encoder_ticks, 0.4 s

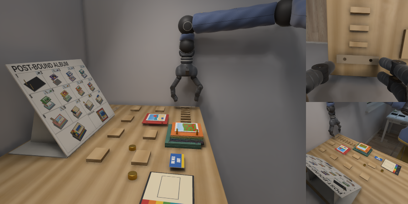R joints 123 67 -127 91 -84 12 91, 708 -659 61, -1 1 -100, 94 34 -1, 83, tips 0 -54 176, 15 52 178, -15 52 178. Torso joints 594. Base. Camera 347 365 295, 46 -85 -23, -88 -48 -1
3443,2812,606,3084,1093,2185,3081,83,0,-54,176,15,52,178,-15,52,178,594,0,0,2048

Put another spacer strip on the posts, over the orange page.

3429,2810,607,3077,1105,2182,3074,84,0,-54,177,15,53,178,-15,53,178,594,0,0,2048
